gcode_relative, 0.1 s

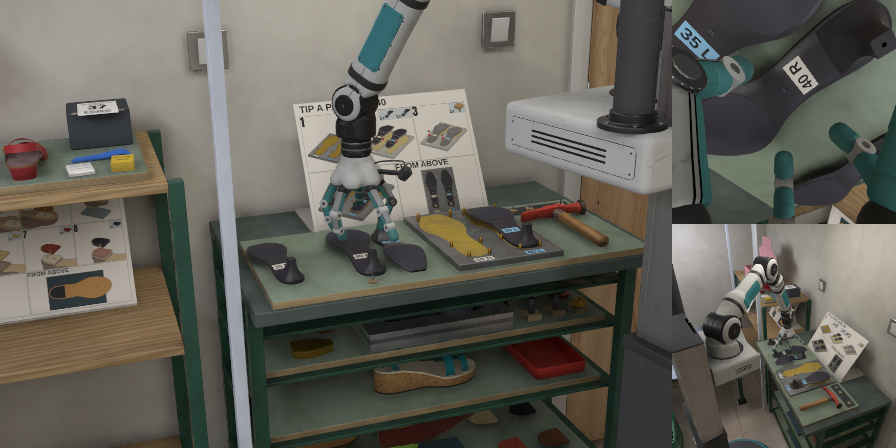R 561 247 80, 0 0 -100, 24 97 0, 80, tips 0 -48 147, 112 -37 129, 28 39 147, -28 39 147, -113 -37 129. Base. Camera -843 1060 665, 83 -45 -34, -49 -87 -3

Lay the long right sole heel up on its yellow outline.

G91 G1 X0.2 Y1.0 Z0.3 A-0.3 B0.0 C0.4 S80.1
